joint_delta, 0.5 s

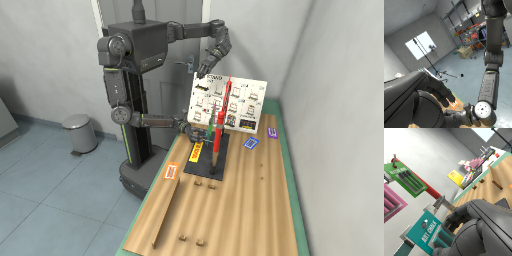R joints 11 18 -48 87 103 64 14, 557 -136 112, 95 31 7, 31 -95 0, 32, tips 13 16 105, 19 61 105, 5 61 105, -8 36 47, -18 35 43. L joints 98 51 -100 113 137 -45 -44, 408 43 315, -19 -30 -93, -4 95 -30, 21, tips 12 -23 105, 20 -57 106, 5 -57 105, -8 -34 55, -18 -33 50. Torso joints 810. Base. Camera 872 -798 706, -41 68 -60, 84 54 4

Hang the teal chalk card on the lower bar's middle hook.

R518485501466499490509485t503526493i499486496m499488496r500499500l500500500 L500500500500500500500499t500500500i500500500m500501500r500500500l500500500 B500500500
